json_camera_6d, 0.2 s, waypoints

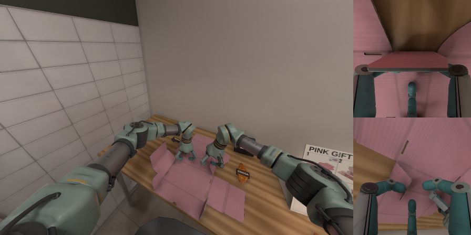R 178 251 670, -20 77 61, -84 -45 29, 41, tips 0 -24 130, 27 16 133, -27 15 133. L 58 261 767, 0 85 53, -1 -53 85, 45, tips 0 31 133, 26 -15 132, -26 -15 132. Base. Camera 1427, 0 -85 -52
{"right": {"position": [0.178, 0.251, 0.670], "rotation": [-0.499, 0.450, -0.741, -0.842, -0.454, 0.291], "gripper": 0.041, "thumb": [0.000, -0.024, 0.130], "index": [0.027, 0.016, 0.133], "middle": [-0.027, 0.015, 0.133]}, "left": {"position": [0.058, 0.261, 0.767], "rotation": [-1.000, 0.003, -0.005, -0.006, -0.525, 0.851], "gripper": 0.045, "thumb": [0.000, 0.031, 0.133], "index": [0.026, -0.015, 0.132], "middle": [-0.026, -0.015, 0.132]}, "base": [0.000, 0.000, 0.000]}

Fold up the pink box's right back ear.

{"right": {"position": [0.156, 0.262, 0.693], "rotation": [-0.498, 0.452, -0.740, -0.843, -0.451, 0.292], "gripper": 0.045, "thumb": [0.000, -0.030, 0.133], "index": [0.027, 0.016, 0.133], "middle": [-0.027, 0.016, 0.133]}, "left": {"position": [0.056, 0.273, 0.773], "rotation": [-1.000, 0.006, -0.013, -0.014, -0.524, 0.851], "gripper": 0.051, "thumb": [0.000, 0.031, 0.134], "index": [0.027, -0.016, 0.135], "middle": [-0.032, -0.016, 0.136]}, "base": [0.000, 0.000, 0.000]}
